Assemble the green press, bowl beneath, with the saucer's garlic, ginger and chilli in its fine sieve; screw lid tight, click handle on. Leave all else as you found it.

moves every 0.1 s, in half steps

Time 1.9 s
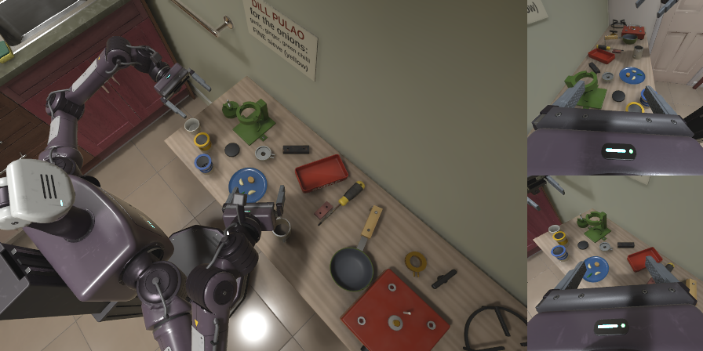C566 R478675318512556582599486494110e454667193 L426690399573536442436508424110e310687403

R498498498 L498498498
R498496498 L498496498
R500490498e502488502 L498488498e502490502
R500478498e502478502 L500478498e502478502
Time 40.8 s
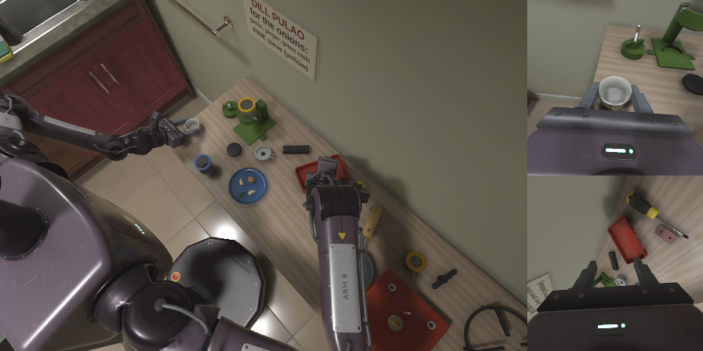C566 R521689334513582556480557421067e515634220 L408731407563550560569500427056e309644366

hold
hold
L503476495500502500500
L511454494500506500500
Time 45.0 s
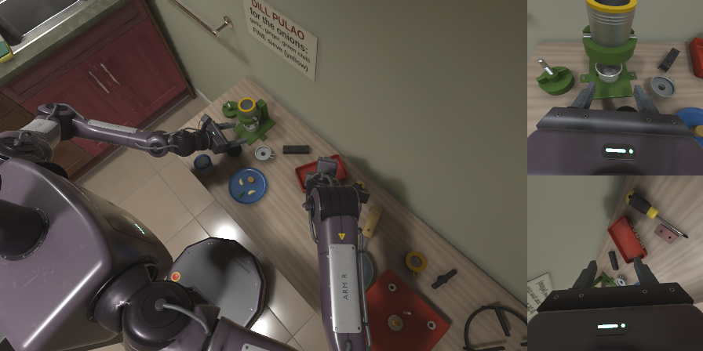C566 R521689333513582556480558421067e515634220 L453726389571554545553500415070e331663370

L518490401489504518500e529514503
L525492402487506519460
L522492400488504521470
L520492401488504521500
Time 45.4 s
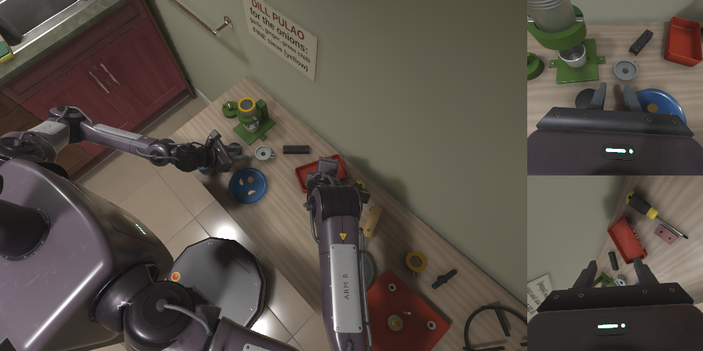C566 R521690334513582556480557421067e515634220 L458724367563568537551500414024e338667370

L518494399488504521500
L518496401490504520500
L518500409491504518500
L514506422491504516500
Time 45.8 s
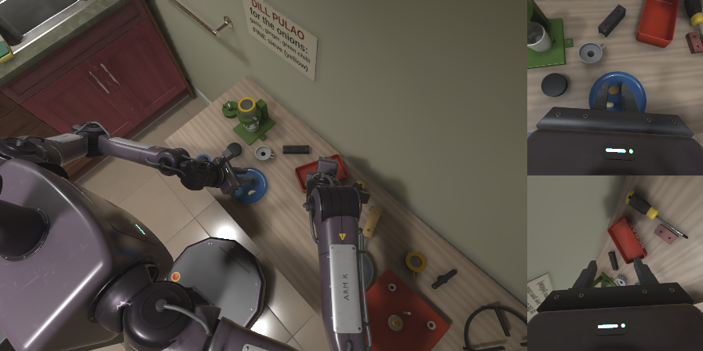C566 R521689333513582556480557421067e515634220 L463723346553580529548501412023e349679361

L509516448494504509500
L502522475497502505500
L499514492
hold
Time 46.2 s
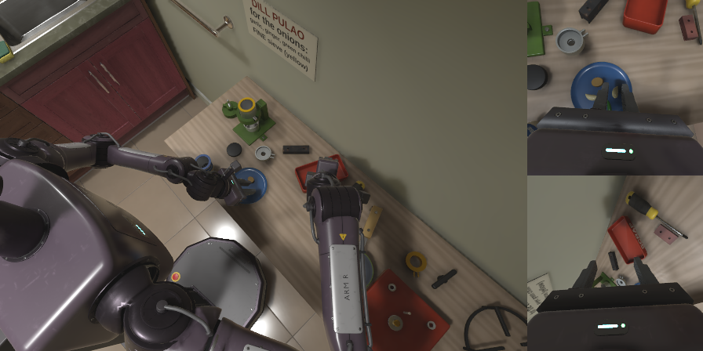C566 R521690333513582556480557421067e515634220 L464727338549583526546500411023e354683356

hold
hold
hold
hold
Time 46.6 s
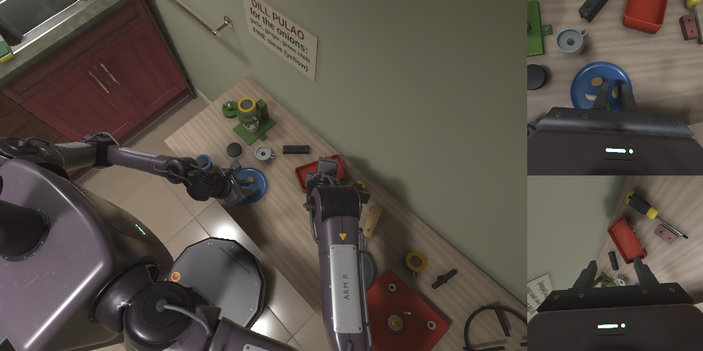C566 R521690333513582556480557421067e515634220 L464727338549583526546500411023e354683356

L500516498
L499532496
L500534498
L498528500
